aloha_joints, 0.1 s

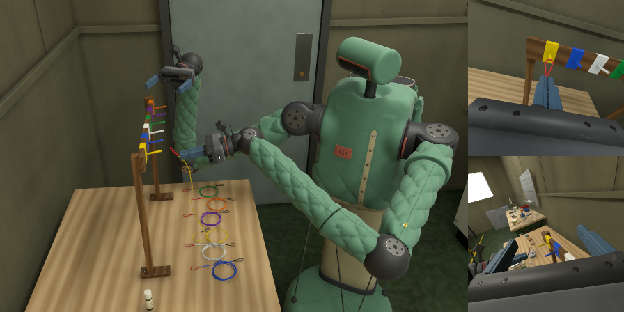R joints 22 56 47 134 -106 83 14, 502 -571 1371, 98 16 -7, 16 -99 0, 110. L joints 80 0 -71 110 -159 61 59, 617 -425 1218, 57 -80 -18, -81 -58 0, 1. Torso joints 615. Camera 1506 249 1842, -76 -42 -49, -49 87 0
[1.396, -0.009, -1.244, 1.928, -2.772, 1.072, 1.038, 0.01, 0.377, 0.969, 0.826, 2.343, -1.846, 1.443, 0.249, 1.00, 0.615]

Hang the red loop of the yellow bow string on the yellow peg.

[1.396, -0.022, -1.245, 1.908, -2.774, 1.065, 1.034, 0.00, 0.377, 0.969, 0.826, 2.343, -1.846, 1.443, 0.249, 1.00, 0.615]
